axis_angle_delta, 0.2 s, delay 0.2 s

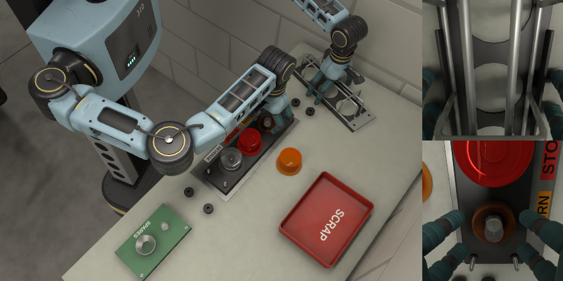R 473 27 63, 0 -1 -100, -95 31 0, 49, tips 19 -33 131, 19 33 131, -19 33 131, -19 -33 131. L 597 233 15, 0 0 -100, -55 -84 0, 107, tips 19 62 131, 19 -62 131, -19 -62 131, -19 62 131. Base. Camera 596 -530 927, -24 44 -87, 91 40 -5

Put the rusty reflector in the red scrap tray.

right position: -0.1 0.0 -2.4; rotation: 1.00 0.00 0.00 0.4; gripper: 5.0; thumb: 0.0 0.0 0.1; index: 0.0 0.1 0.0; middle: 0.0 0.1 0.0; ring: 0.0 0.0 0.0
left position: 0.0 0.0 0.0; rotation: 0.99 -0.01 -0.10 0.1; gripper: 10.8; thumb: 0.0 0.0 0.0; index: 0.0 0.0 0.0; middle: 0.0 0.0 0.0; ring: 0.0 -0.1 0.0
base: 0.0 0.0 0.0
